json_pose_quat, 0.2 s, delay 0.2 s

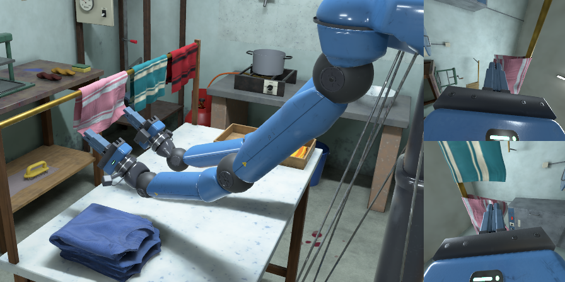R 754 -72 244, 83 -2 55, 55 -1 -83, 2. L 763 118 232, 83 8 55, -55 -6 83, 2. Base. Camera -21 1133 759, 34 -85 -39, -92 -39 5
{"right": {"position": [0.754, -0.072, 0.244], "rotation": [0.616, -0.330, 0.339, -0.630], "gripper": 0.002}, "left": {"position": [0.763, 0.118, 0.232], "rotation": [0.588, 0.318, 0.349, 0.656], "gripper": 0.002}, "base": [0.000, 0.000, 0.000]}

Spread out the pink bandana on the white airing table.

{"right": {"position": [0.727, -0.073, 0.256], "rotation": [0.633, -0.372, 0.327, -0.595], "gripper": 0.000}, "left": {"position": [0.736, 0.120, 0.246], "rotation": [0.614, 0.350, 0.338, 0.622], "gripper": 0.000}}
